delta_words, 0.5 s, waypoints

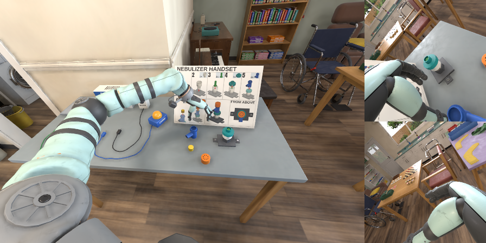R 498 124 3, 23 23 95, 92 28 -29, 81, tips 13 -10 103, 18 89 104, 3 90 105. L 47 407 456, 0 100 1, -100 0 6, 65, tips 13 0 105, 18 -78 105, 3 -78 105. Base. Head 30 36. Camera 534, -4 68 73, 100 6 0

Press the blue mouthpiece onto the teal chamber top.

R right 0 tipaway 0 L left 24 down 21 away 6 ccw 4t500500500i500500500m500500500 B500500500
